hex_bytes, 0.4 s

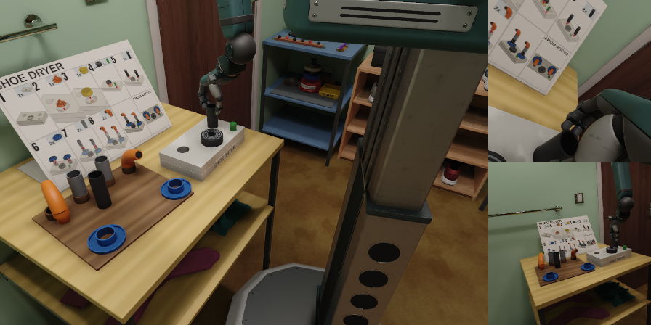R -89 462 910, -1 100 1, -63 -1 78, 41, tips 15 19 124, 24 75 125, 6 75 125. Base. Camera 577, 1 59 81, 100 -2 0

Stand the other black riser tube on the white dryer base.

8D77D066A80180278094D800800800800800800800800800800800800
